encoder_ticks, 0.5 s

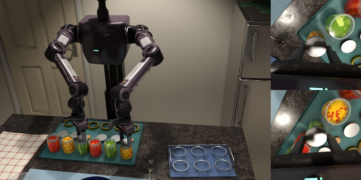R joints 93 -3 -126 52 -61 23 17, 592 -29 107, 1 0 -100, -73 -69 0, 61. L joints 89 25 -114 60 -68 11 83, 600 213 106, 0 0 -100, -71 -71 0, 61. Torso joints 919. Base. Camera 1780 501 1101, -85 -16 -49, -16 99 -4
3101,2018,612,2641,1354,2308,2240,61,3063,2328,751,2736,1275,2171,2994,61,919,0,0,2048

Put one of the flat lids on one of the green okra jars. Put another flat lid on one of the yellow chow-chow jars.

3099,2016,609,2636,1354,2311,2238,72,3060,2322,749,2725,1274,2176,2989,72,919,0,0,2048
